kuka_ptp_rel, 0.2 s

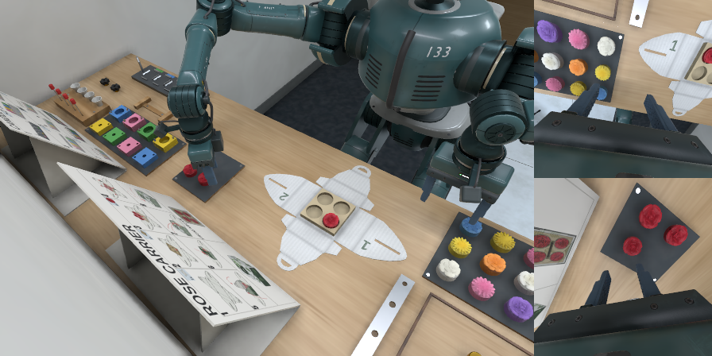R joints 112 45 -115 87 -73 81 -98, 517 -263 65, 0 2 -100, -70 -71 -1, 45. L joints 127 58 -110 128 -69 88 -114, 338 216 118, 1 1 -100, 0 -100 -1, 79. Torso joints 254. Base. Camera 806 227 659, -45 -47 -76, -64 76 -9

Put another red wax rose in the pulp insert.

R: PTP_REL {A1 -0.56, A2 1.64, A3 -1.30, A4 -2.93, A5 -0.19, A6 -0.49, A7 -4.62}
